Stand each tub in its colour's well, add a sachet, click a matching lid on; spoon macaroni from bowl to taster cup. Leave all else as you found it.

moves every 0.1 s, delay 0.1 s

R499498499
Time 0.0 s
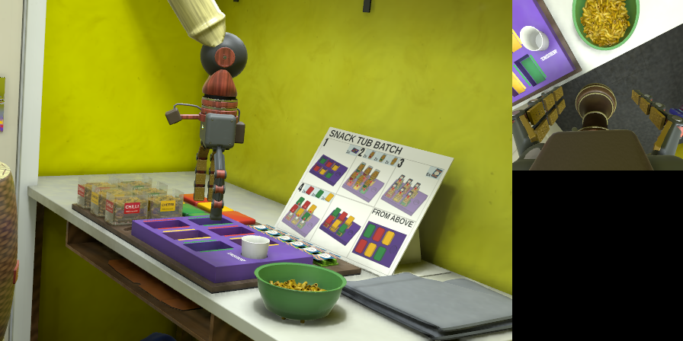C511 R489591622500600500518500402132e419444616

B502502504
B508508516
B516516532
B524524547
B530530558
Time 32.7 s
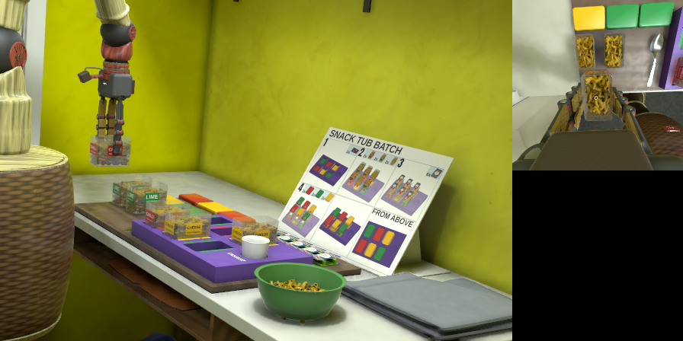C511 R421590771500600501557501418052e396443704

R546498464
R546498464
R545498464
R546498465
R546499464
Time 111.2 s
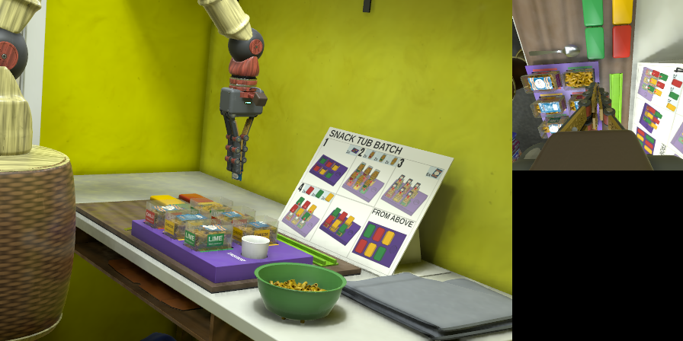C511 R496590737501600501583499556002e431451691

R494500497500499501500
R499499498
hold
hold
hold
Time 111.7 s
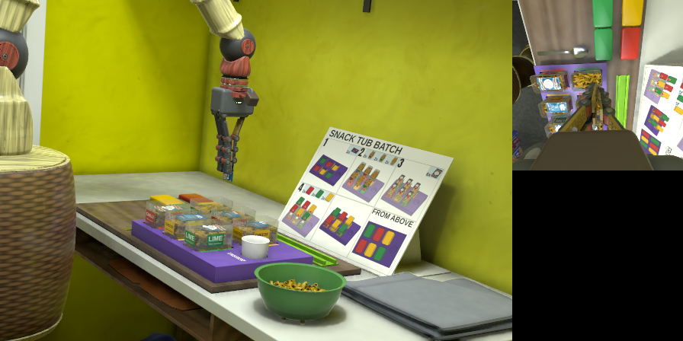C511 R492590736500600500582500557002e430449690

hold
R499498498
hold
hold
hold
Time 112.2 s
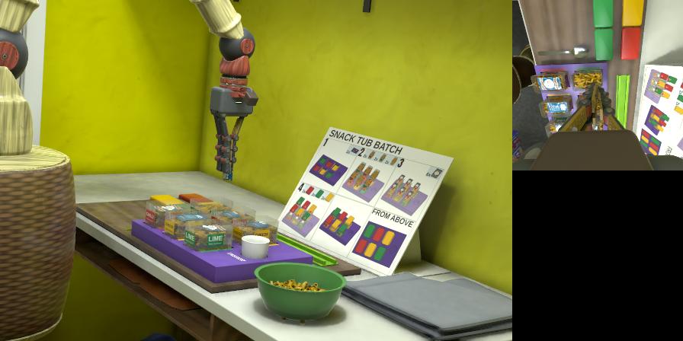C511 R492590735500600500582500557002e429449690

hold
hold
R500510500
R498521501
R493527498
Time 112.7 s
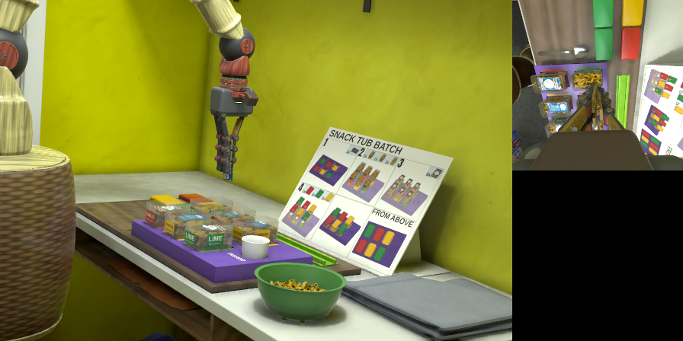C511 R492591735500600500582500557002e430450690

R489524494
R487521490
R488517490501501500540
R492509493500501500540
R497503496500500500540
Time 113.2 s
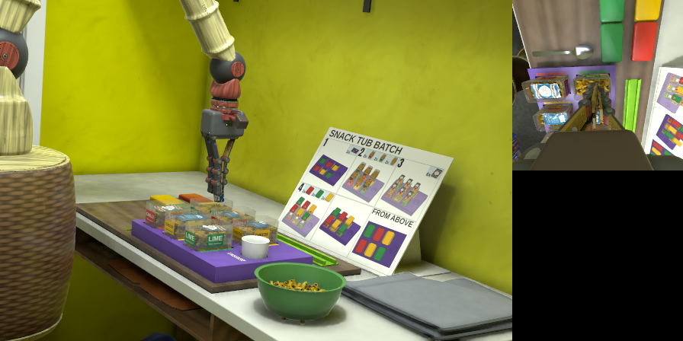C511 R487604733500600500582500557002e433454693

R500499499500499500540
R500499499500500500540
R500498499500500500540
R499499498500500500540
R500498499500500500540
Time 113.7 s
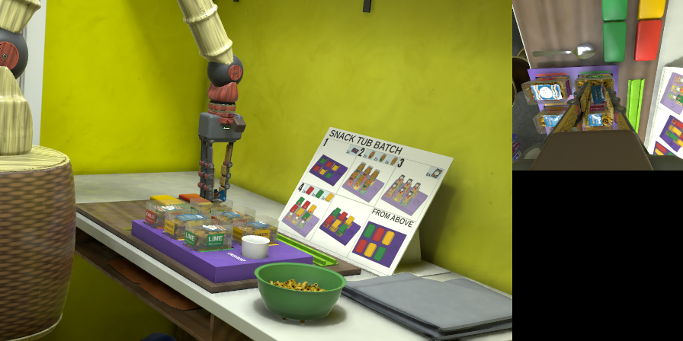C511 R487605733500600500582500557034e433455693

R500498499500500500534
R500498499
Re504499503
hold
hold
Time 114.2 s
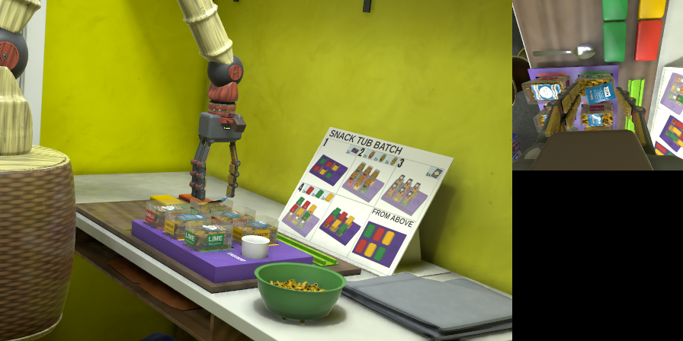C511 R487605733500600500582500557078e433455693

hold
hold
R502496501501500500460
R505494502501500500460
R507493503500500500460
R506494503500500500500
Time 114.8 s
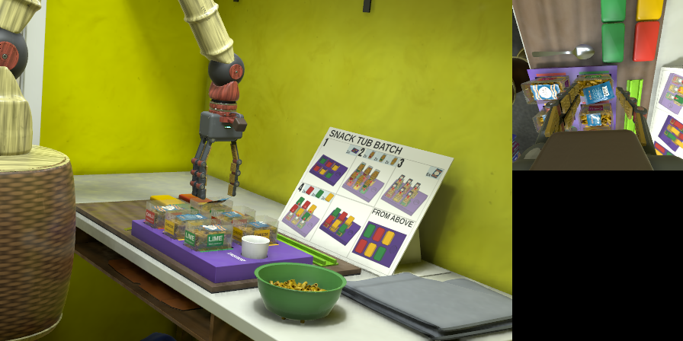C511 R488604733500600501582500557077e433454693

R506494504500500500460
R505494503500500500460
R504495501500500500460
R501497500501500500460
R500499499501500500468
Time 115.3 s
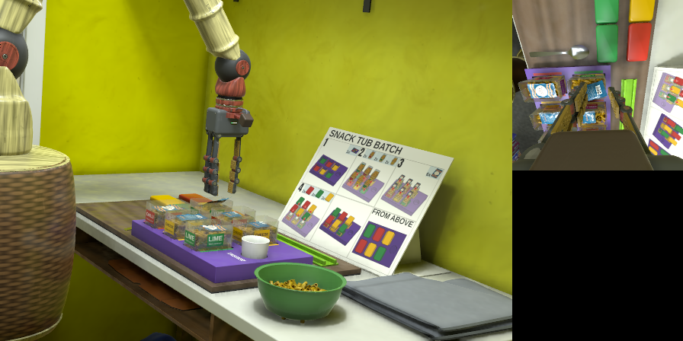C511 R491602735500600500582500557040e434455693

R500500498
R500506498
R500512499
R499515499
R499514499
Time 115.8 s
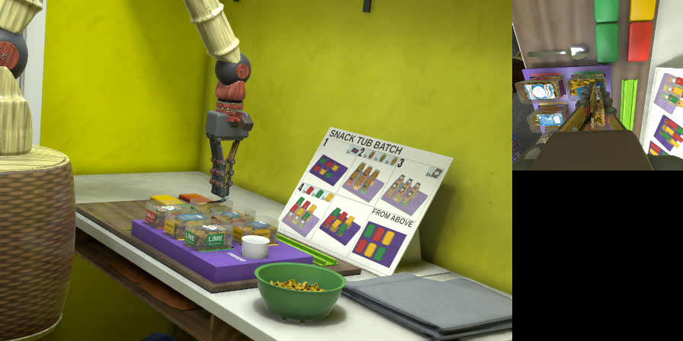C511 R491605735499600501582500557006e435456694

R495509495
R491503493
R489498491500500499500
R489497492
R492491494
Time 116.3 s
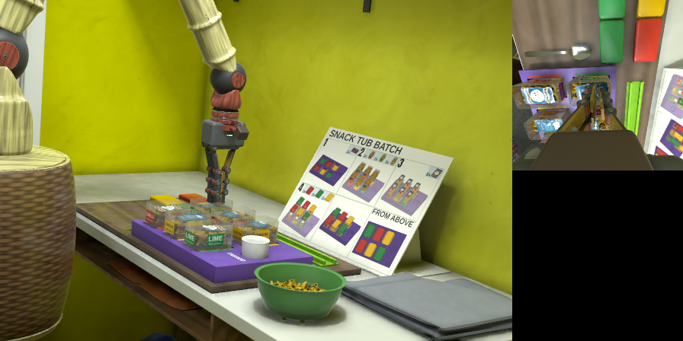C511 R488609734500600501582500557006e435457694

R496484496500500500540
R498485497500500500540
R499492498500500501540
R500497499500500501540
R500497499500500500540
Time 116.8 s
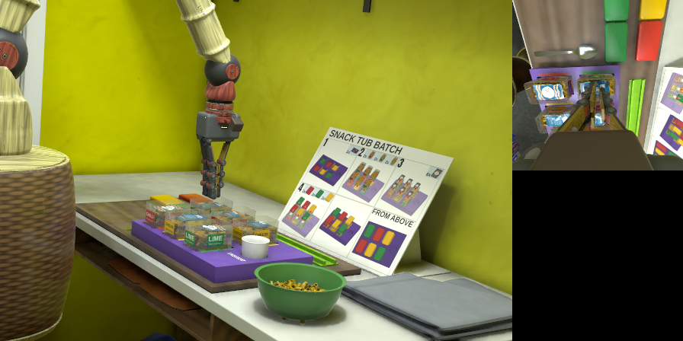C511 R486605732500600501582499557006e432454692

R499497498500500500540
R499497498500500500540
R500497498500500500540
R500498499500500500540
R500498499500500500534
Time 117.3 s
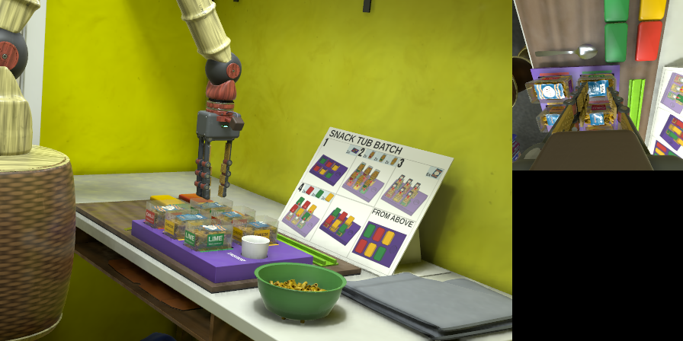C511 R486604732500600501582500557043e432453692

hold
hold
hold
R500496508
R500494520501500500492
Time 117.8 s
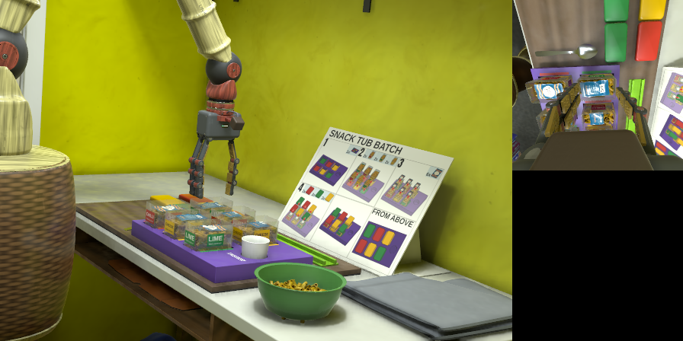C511 R486604732500600500582500557077e432453692

R500494535
R500498545500500500500
R500503551
R500508552
R500512550
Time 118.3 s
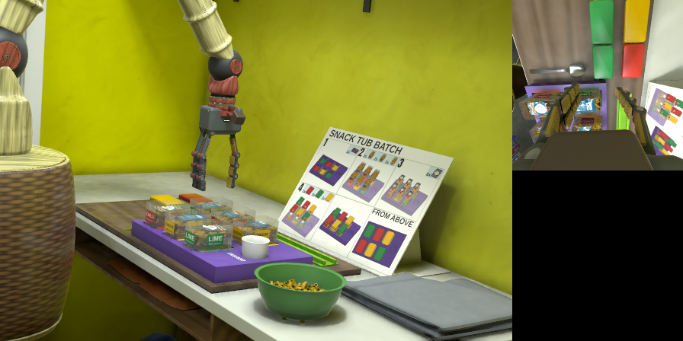C511 R486603750500600500582500557074e432458702

R501514549
R500515549
R500515550
R501514549
R501513545
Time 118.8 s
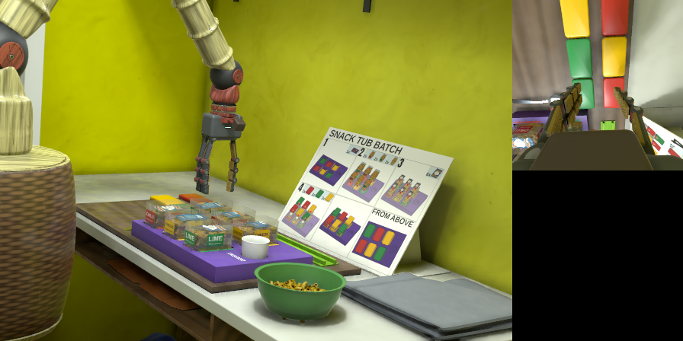C511 R486611777500600500582500557069e435471718

R500510535
R500507524
R500502511
R500499503
hold
